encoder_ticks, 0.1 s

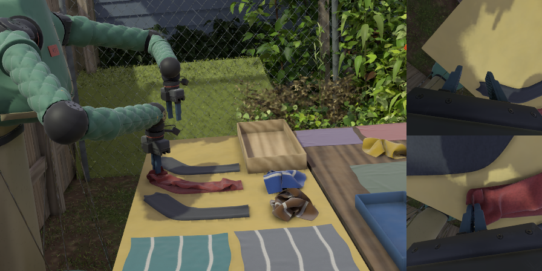R joints 56 55 -89 126 62 -78 28, 519 -191 35, -6 6 -100, 71 -70 -8, 4. L joints 71 52 -92 128 70 -84 118, 560 169 142, 0 1 -100, 64 -77 -1, 50. Torso joints 788. Base. Camera 821 -2072 679, -6 96 -27, 100 4 -8
2687,2670,1040,3481,2756,1156,2365,4,2857,2638,999,3508,2844,1087,3388,50,788,0,0,2048

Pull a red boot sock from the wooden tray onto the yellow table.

2686,2681,1055,3470,2819,1181,2329,0,2857,2638,999,3508,2844,1087,3388,50,788,0,0,2048
